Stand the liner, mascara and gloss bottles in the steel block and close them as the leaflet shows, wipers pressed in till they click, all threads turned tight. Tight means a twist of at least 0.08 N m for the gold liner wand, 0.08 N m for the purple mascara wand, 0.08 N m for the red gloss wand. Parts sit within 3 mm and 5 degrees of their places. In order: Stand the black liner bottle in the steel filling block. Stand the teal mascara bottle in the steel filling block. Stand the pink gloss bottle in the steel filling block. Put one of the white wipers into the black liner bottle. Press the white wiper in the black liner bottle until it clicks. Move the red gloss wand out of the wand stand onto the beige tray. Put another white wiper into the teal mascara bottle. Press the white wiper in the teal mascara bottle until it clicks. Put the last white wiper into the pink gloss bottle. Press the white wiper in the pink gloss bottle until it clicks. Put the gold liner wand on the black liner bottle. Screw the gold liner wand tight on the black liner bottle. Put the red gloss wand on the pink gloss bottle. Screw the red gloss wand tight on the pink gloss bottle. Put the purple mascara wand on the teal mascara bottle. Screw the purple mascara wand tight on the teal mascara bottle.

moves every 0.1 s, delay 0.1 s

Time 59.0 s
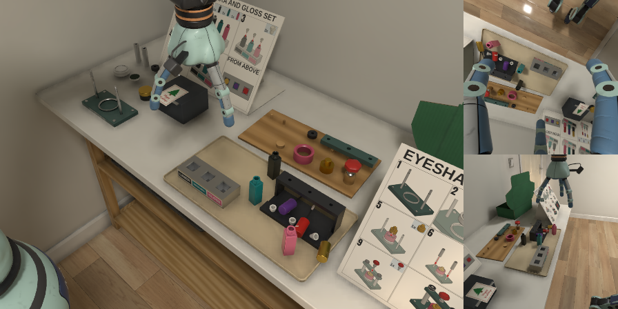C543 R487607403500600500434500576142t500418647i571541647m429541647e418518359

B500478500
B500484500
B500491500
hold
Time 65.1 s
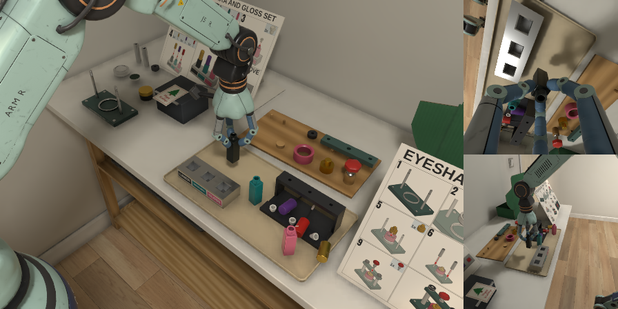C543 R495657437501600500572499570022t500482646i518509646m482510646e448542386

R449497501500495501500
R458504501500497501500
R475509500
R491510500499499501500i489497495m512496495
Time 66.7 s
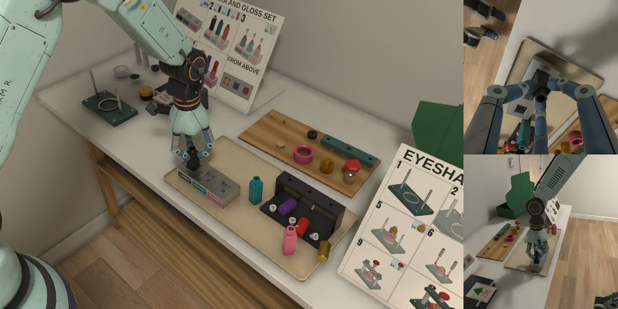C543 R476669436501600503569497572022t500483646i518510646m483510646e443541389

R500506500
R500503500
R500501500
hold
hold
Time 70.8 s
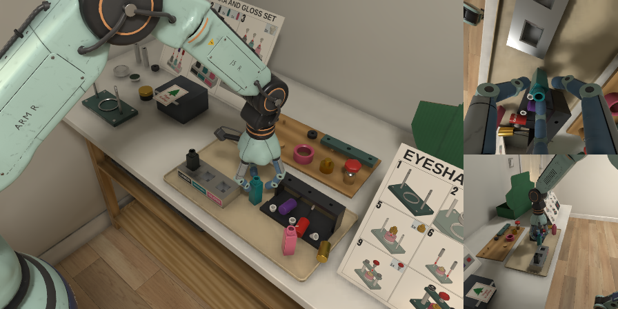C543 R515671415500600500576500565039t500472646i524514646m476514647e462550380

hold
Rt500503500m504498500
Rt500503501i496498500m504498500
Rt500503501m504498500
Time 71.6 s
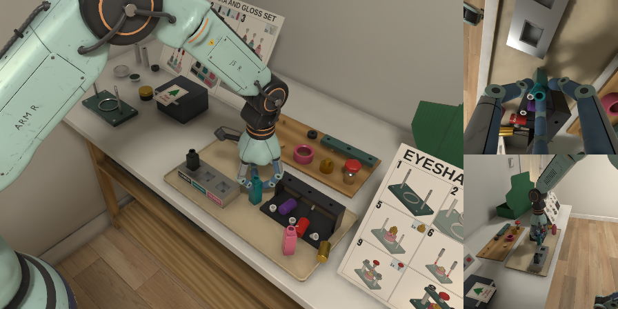C543 R515671415500600500576500565027t500480647i519511647m481511647e462550380

Rt500506497i489494495m512493495
Rt500508497i487494495m512493495
R500496500i488495495m511495495
R500491500t500507497
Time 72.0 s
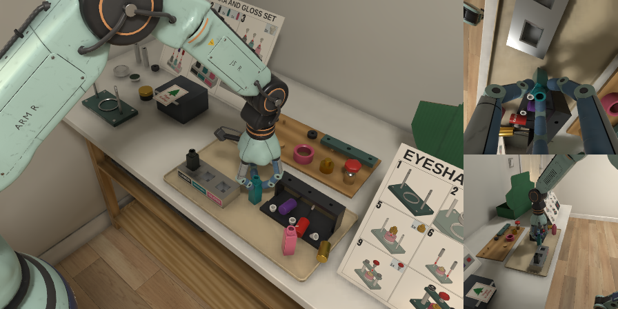C543 R515671415500600500576500565024t500481646i518510646m483509646e462550380

R498480501t500505498i490496496m510496496
R496471502t500504499i492497497m508497497
R493472503499499500500t500504498
R489479505499498500500m509497496
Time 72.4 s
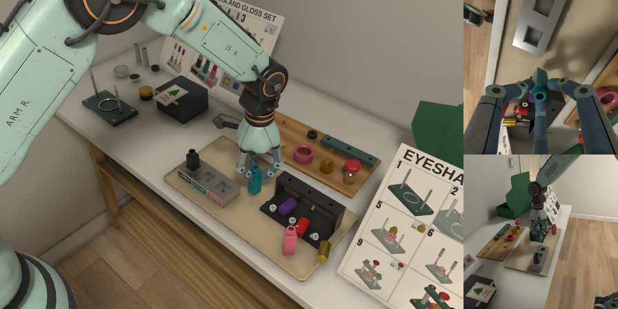C543 R513660416500600500576500565024t500480646i518510646m482510647e457544378

R481485509500497500500
R472488512500496500500
R461491517500495500500
R454497520500495501500
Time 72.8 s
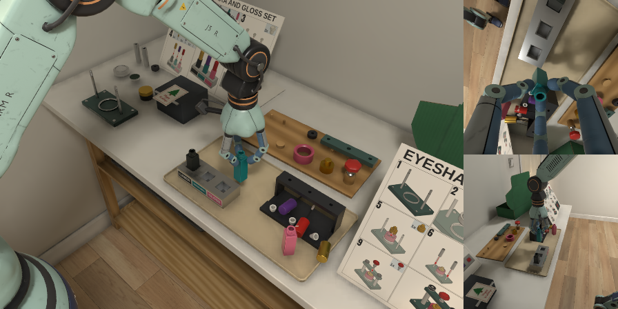C543 R502655421501600500572499569024t500480646i518510646m483510646e450538378

R456505520500495501500i491498496
R465511516500496500500t500505498i490497496m510497496
R480512509t500506498i488496495m511496495
R493510503
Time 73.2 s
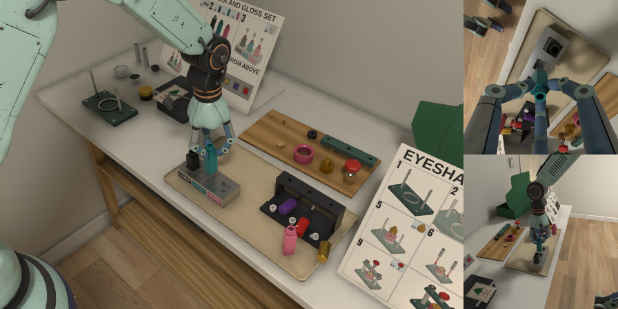C543 R487658428501600500568500573024t500481646i518510646m483510646e444537382

R500506500500500501500t500504499i490497496m510497496
Rt500503499m509497496
R500500500
hold
hold
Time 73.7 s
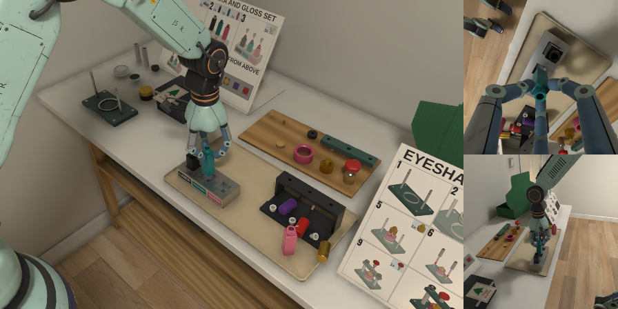C543 R486660428500600500568500573024t500480646i518510646m483510646e445537383

R499502499501499500500
R499505498502498501500
R499507498502498501500
R500509499
R500512500
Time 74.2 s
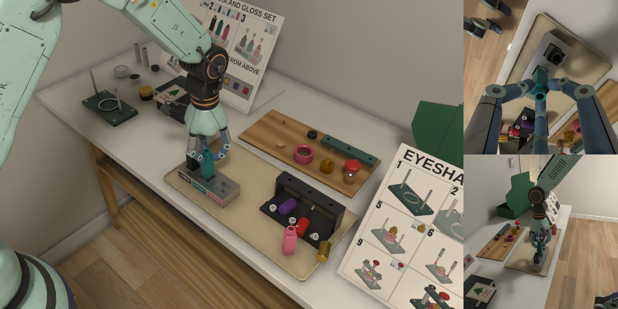C543 R486662427499600502566499575024t500480646i518510646m483510646e446538383

R500514500
R500514500
R500512500
R500508500
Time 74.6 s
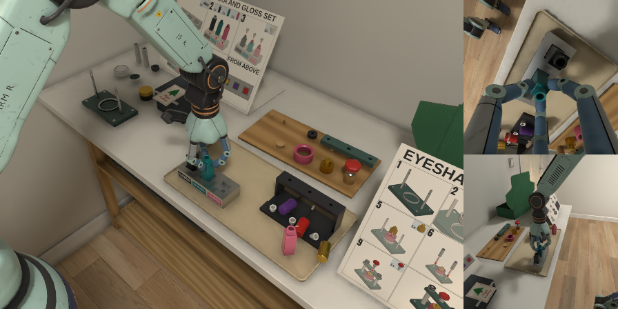C543 R486668428499600502566499575024t500480646i518510646m483510646e448541385

R499505500
hold
hold
Ri489497496m511497496
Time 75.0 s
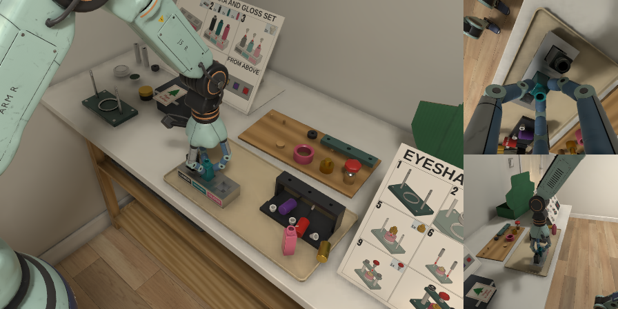C543 R486670428499600502566499575025t500480646i518510646m482510647e448542386

hold
Rt500502499i492498497m508498497
Rt500501500i497499499m503499499
Rt500499500i501500500m499500500
Rt500497500i503502500m497501500
Rt500495500i504502500m496502500
Ri503502500
Ri501501500
Rt500499500m499501500
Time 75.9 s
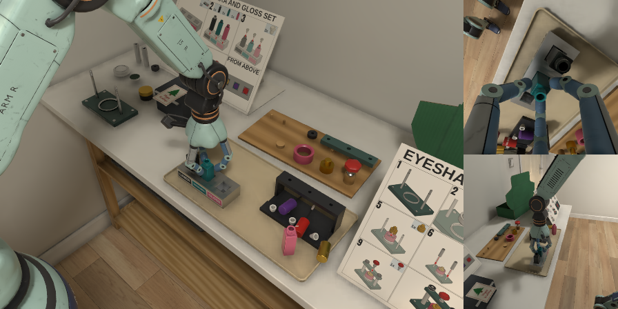C543 R486670428499600502566499575034t500475646i522513646m478512647e448542386

R500499500t500499500
R500497500
R500494500
R501485499
R504477496500498500500
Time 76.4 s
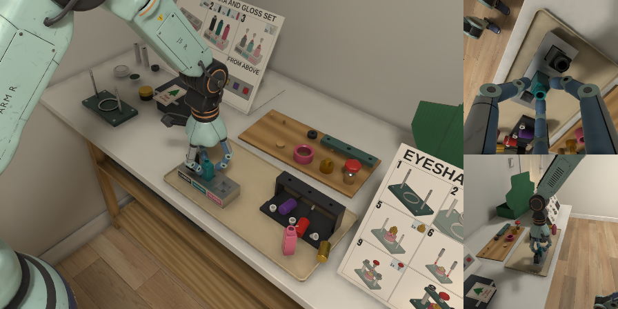C543 R486668428499600502566499575035t500474646i522513646m478513647e447540384

R516480484500492500500
R528487470500485500500
R536493462500481500500
R538497460499480499500
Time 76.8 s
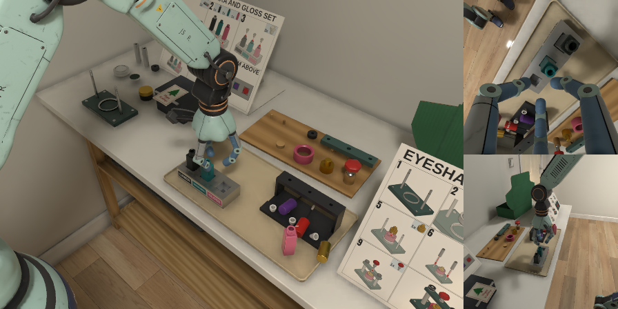C543 R494660418499600502554499584035t500474646i522513646m478513647e449537377

R540499458499479499500
R540499458499479499500
R539500459499480499500
R540500459499479499500
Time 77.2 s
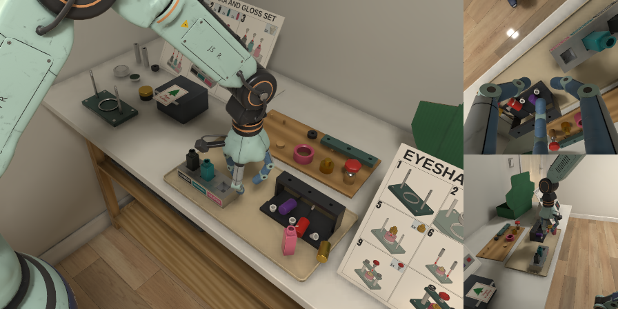C543 R512660400499600501525499597035t500474646i522513646m478513647e457539369

R538500460499480500500
R536499461499481499500
R527500471499485499500
R517500482499490499500
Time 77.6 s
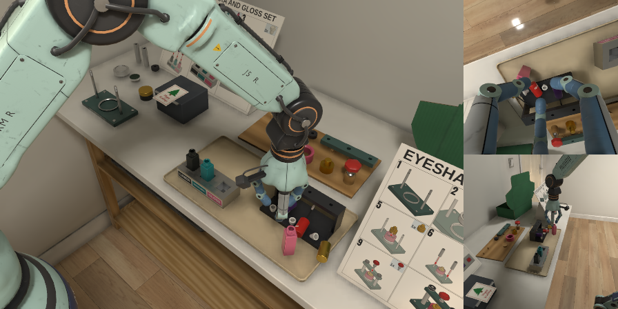C543 R528659383499600501496499600035t500474646i522513646m478513647e465543363

R508500491
hold
R500500500500500500500
hold
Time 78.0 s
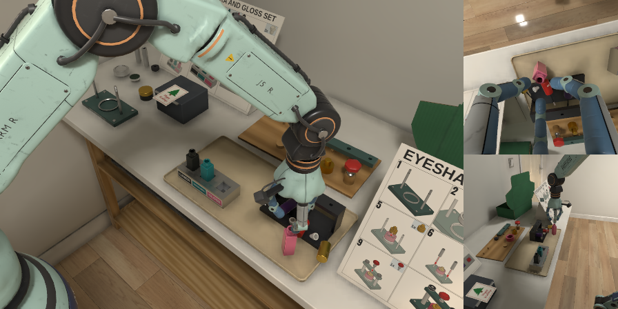C543 R531659380499600500490500599035t500474646i522513646m478513647e466543362

hold
R499508500500498499500t500498500i502501500m498501500
R499516500500496499500
R499522500
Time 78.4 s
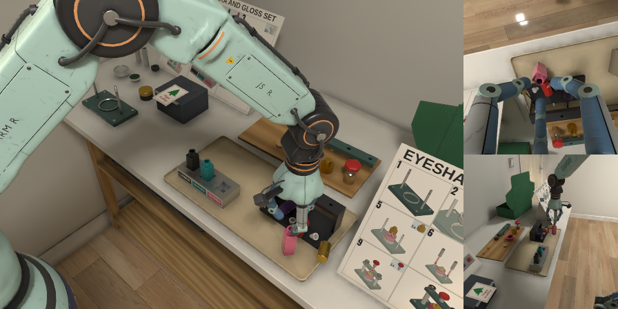C543 R531663380500600500487500599038t500473646i523513646m476513647e467545362

R499523500500499500500
R499519500
R500511500
R500504500
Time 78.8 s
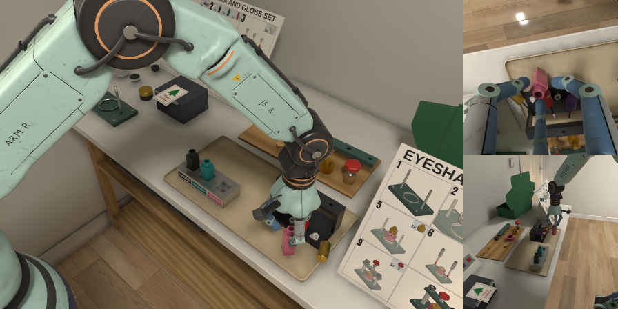C543 R530671380500600500486500599039t500472647i524514647m476514647e470549363

hold
hold
Rt500505500i496498500m505498500
hold
Rt500505500i496498500m505497500
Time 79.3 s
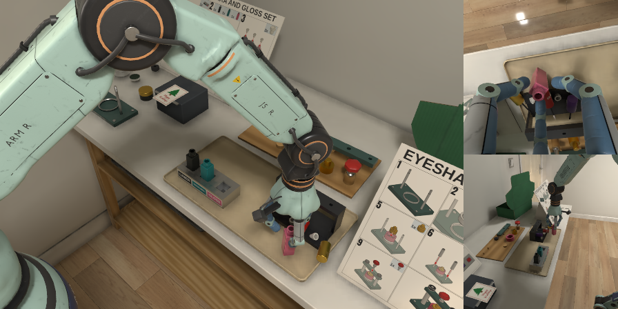C543 R530671380500600500486500599035t500475647i522513647m478513647e470549363

Rt500505500i496497500m504497500
Rt500505500i496497500m504497500
Rt500502500i496497500m505497500
Rt500502499i496498498m504498498
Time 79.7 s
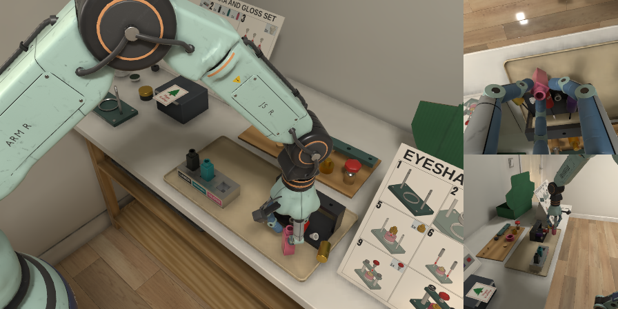C543 R530671380500600500486500599026t500480647i519511647m481511647e470549363

R500501500t500505497i492496496m508496495
Rt500509496i488494494m512494494
hold
R500499500i489495495m511494495
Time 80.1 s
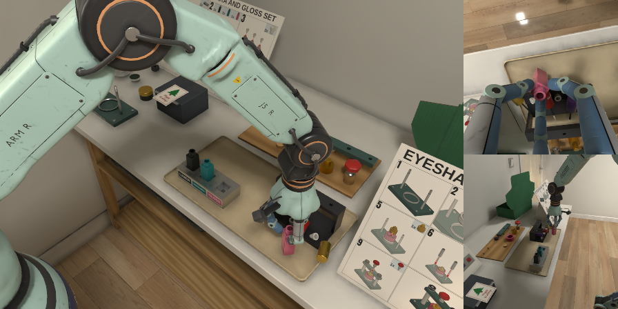C543 R530671380500600500486500599024t500481646i518510646m483510646e470549363

R500496500
R500491501500499500500
R495480506500497500500
R488473513500493500500
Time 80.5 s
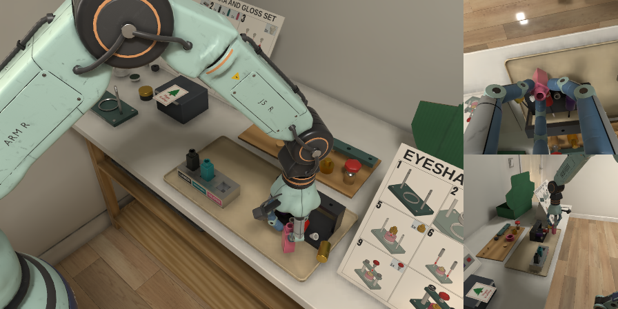C543 R530666381500600500484500599024t500481646i518510646m483510646e468546363

R476477526500487500500
R466485539500481500500
R461490544499478501500
R460491544499477501500
